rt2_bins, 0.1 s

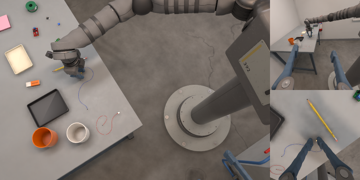R 677 -342 17, 0 0 -100, -44 -90 0, 15. L 357 208 281, 36 -88 -32, -92 -28 -27, 124. Camera 563 75 1000, -9 -25 -96, -93 35 0

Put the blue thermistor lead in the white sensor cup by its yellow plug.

0 128 127 128 128 128 128 223 128 128 128 128 128 128 0
